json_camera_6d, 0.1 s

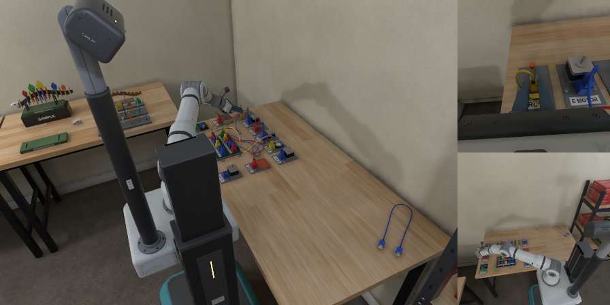R 66 -249 1770, 81 21 54, 37 53 -76, 15. Base. Camera 910, -7 -80 -60
{"arm": {"position": [0.066, -0.249, 1.770], "rotation": [0.453, -0.818, -0.355, 0.370, 0.534, -0.760], "gripper": 0.015}, "base": [0.000, 0.000, 0.000]}

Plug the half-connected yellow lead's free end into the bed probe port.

{"arm": {"position": [0.067, -0.249, 1.771], "rotation": [0.456, -0.817, -0.353, 0.371, 0.535, -0.759], "gripper": 0.027}, "base": [0.000, 0.000, 0.000]}
